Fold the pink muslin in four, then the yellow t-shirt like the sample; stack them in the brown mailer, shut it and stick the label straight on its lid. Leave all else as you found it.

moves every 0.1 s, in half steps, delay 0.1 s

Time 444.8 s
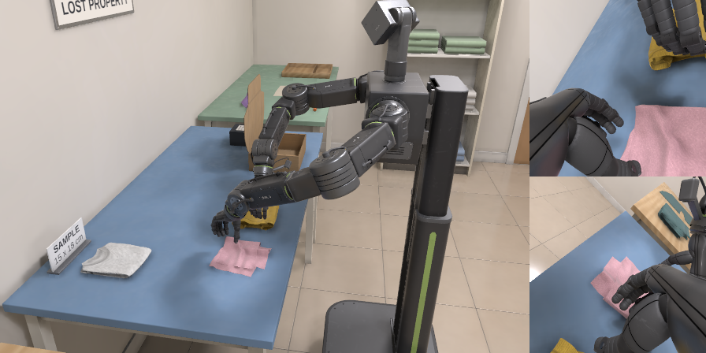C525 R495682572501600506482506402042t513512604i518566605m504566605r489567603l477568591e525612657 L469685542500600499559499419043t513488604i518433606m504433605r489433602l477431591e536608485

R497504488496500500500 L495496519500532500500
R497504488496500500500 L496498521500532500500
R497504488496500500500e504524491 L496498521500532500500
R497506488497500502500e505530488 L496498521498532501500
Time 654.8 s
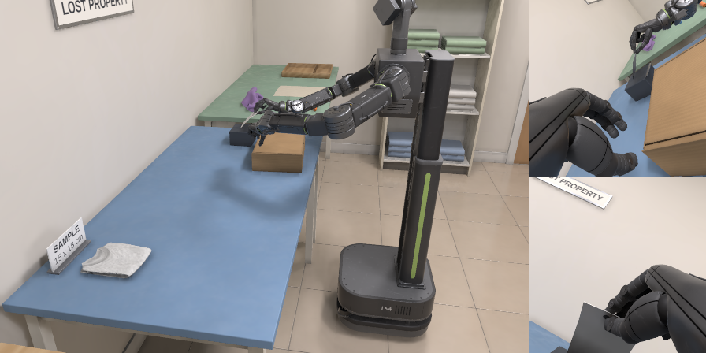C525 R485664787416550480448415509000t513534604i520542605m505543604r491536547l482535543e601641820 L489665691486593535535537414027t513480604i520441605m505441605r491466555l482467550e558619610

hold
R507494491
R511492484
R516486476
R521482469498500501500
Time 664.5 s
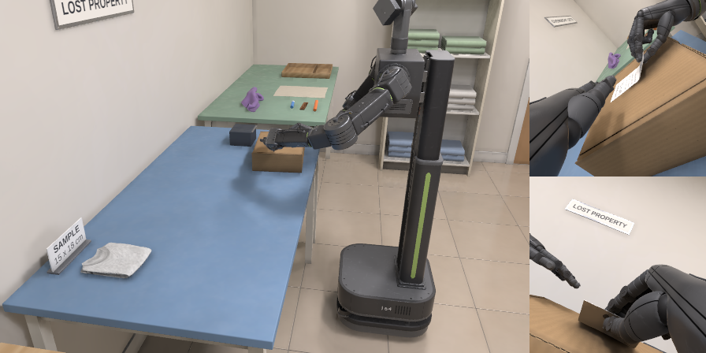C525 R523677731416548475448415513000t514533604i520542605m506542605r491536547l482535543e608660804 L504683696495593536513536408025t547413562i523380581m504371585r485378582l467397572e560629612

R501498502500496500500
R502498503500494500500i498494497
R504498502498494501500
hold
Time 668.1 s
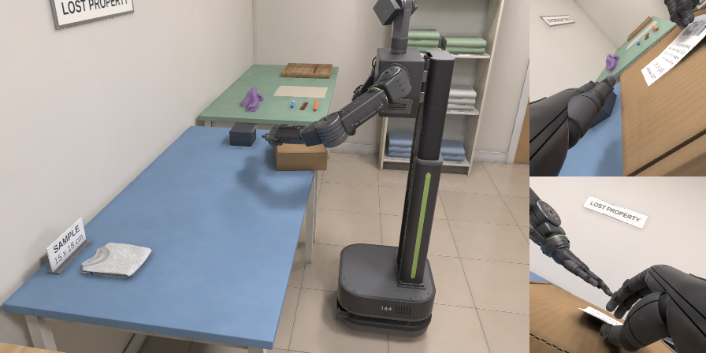C525 R546679736427560469435424504012t514528604i520552605m506552606r492534555l482533549e621654817 L506686715495593537513537408025t547413562i523380581m504371585r485378582l467397572e554631623

R500546504t496488503e494506494 L505516527
R493548504t494481505m499499499 L502516522
R488546503t492474506 L500514516502500499500
Rt491468506m499494498
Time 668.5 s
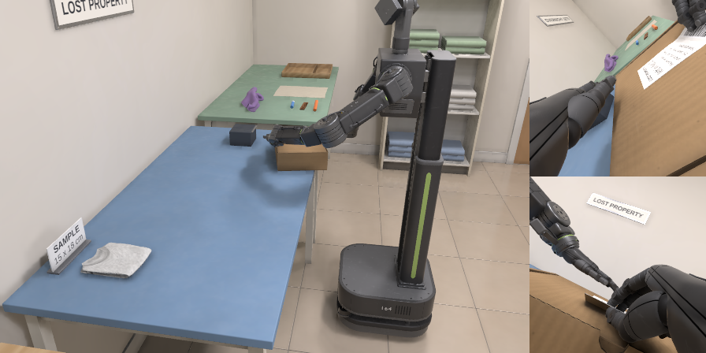C525 R548683737428562468434425504000t518544599i520556606m506558607r492534555l482533549e621653817 L507688720495593537513537408025t547413562i523380581m504371585r485378582l467397572e552633628

R494502501500500500500t489464507i499493499m499489498 L494504501500500500500
R494502501t488461506i499491498m499487497 L493502500
Rt487460505i499491498m499487497
Rt487461503m499490496
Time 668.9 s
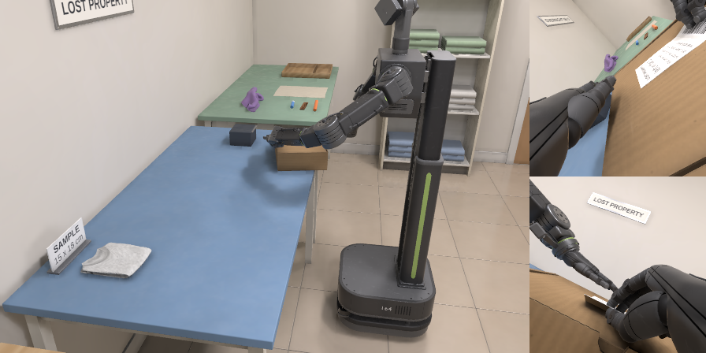C525 R547682736429562467433425504001t517540600i520553606m506555606r492534555l482533549e621653818 L507689721495593537513537408025t547413562i523380581m504371585r485378582l467397572e553634628

Ri499496499m499492497
Rt487464503m499493497
R499518503i500499500
R499516503t487465502
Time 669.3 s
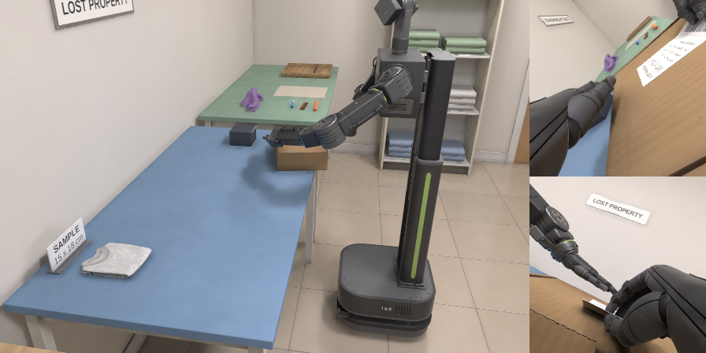C525 R547681736429562467434425504000t515536601i519548604m505550605r492534555l482533549e621653818 L507689721495593537513537408025t547413562i523380581m504371585r485378582l467397572e552634628

R499514503i500501500m500495498
R499512503
Rt486466502i500502501m500496498
R500510504t487466503i500502501m500497499
R500510504t487466502m500498499
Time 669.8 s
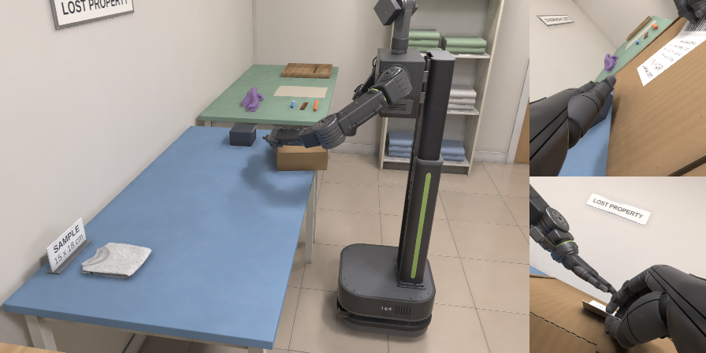C525 R547681736429562467434425504002t514534601i519549605m505548604r492534555l482533549e621653818 L507689721495593537513537408025t547413562i523380581m504371585r485378582l467397572e552634628

R499508503t487466502m501499499
R499508503m501500500
Rt494481503i500499499 L504498502
R500508504t499495502i500496499m500499500r500500499 L512498505500498500500
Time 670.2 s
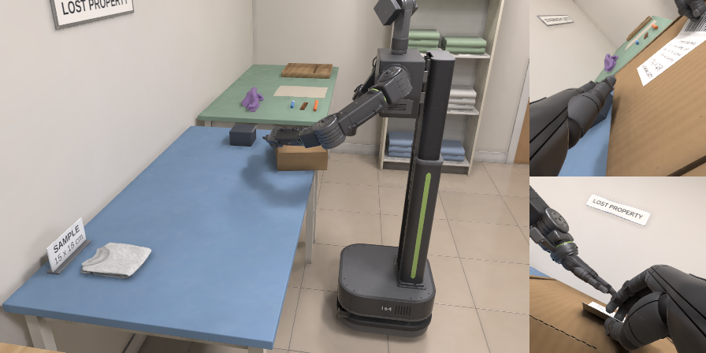C525 R547680736428561467434425504004t513532602i519550605m505547604r492534555l482533549e621653818 L507689721495593537513537408025t547413562i523380581m504371585r485378582l467397572e552634628

Rt500502500i500495498m499497499r500500497l501500498 L524496505500496500500
L536494506500494500500
Ri500497499 L548494506500492500500
R498502501t498497501i500499500m500497499r500500498l500500498 L553496508500492500500
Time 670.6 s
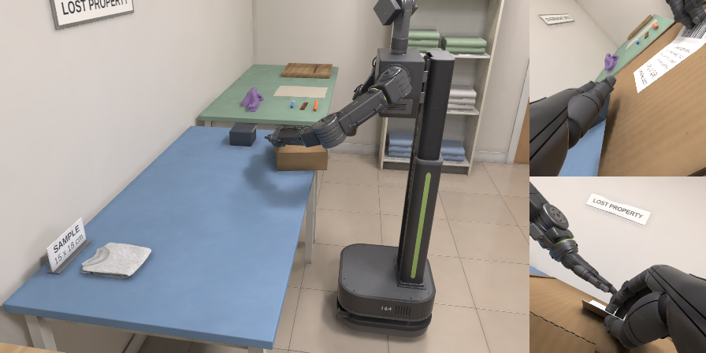C525 R547681736428562467434425504000t515535602i520547604m505548605r492534553l482533548e621653818 L510689721494593537515537408025t547413562i523380581m504371585r485378582l467397572e553633626

R498500501t498496502i500500501r500500498 L556498511500492500500e482444492
Rt497494502i500501501m500498500r500500498l500500498 L556500516502494499500e458410520
Rt497493502m500499500r500501499 L558500515502494499500e438368556
Ri500501500r500501500l500500501 L550504503499492498500e442372571
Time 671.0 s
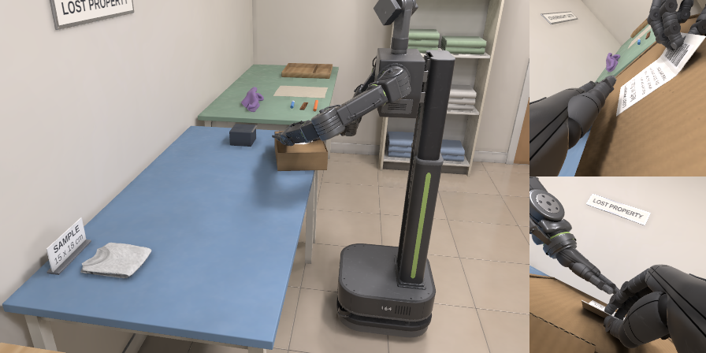C525 R547681736428562467434425504001t514534602i520547605m505548605r492533551l482533546e621653818 L519688724493592537519538410025t547413562i523380581m504371585r485378582l467397572e549623625

Rt497493502m500501500r500501501 L549506496499492498500e461404563
Rt497493502i500501500r500500502l500500502 L543508498497492499500e481454539
R500502500 L537510499497492499500
Rt498492502r500500502l501500502 L524506502
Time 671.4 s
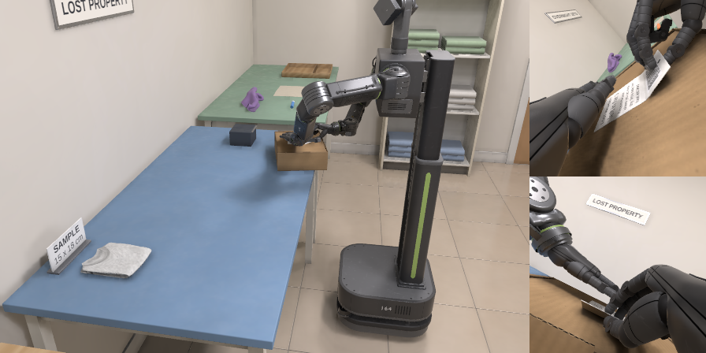C525 R547681736428562467434425504002t515534602i520548605m505549605r492534552l482533547e621653818 L528689724491592537524538411025t547413562i523380581m504371585r485378582l467397572e542605635

L514504501
L505502501498500501500
hold
hold
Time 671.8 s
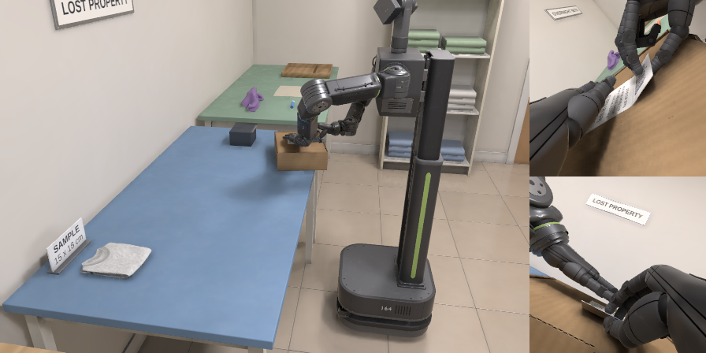C525 R547681736428562467434425504002t515534602i520548605m505549605r492534554l482533549e621652818 L531690724490593536526537411025t547413562i523380581m504371585r485378582l467397572e541604637

Rr500500501 L502498499
L502500499
L502504499e504516491
L502506499e505520485
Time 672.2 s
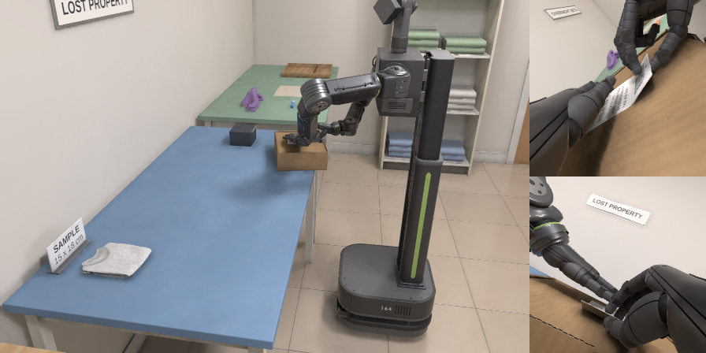C525 R547681736428562467434425504002t515534602i520548605m505549605r492534554l483533549e621652818 L531690724490593536526537411025t547413562i523380581m504371585r485378582l467397572e541604637

L502508499e507524484
L502508499
L502508499
Rt498494502i500503500m500502500r500499501l500500501 L502508499e506520490
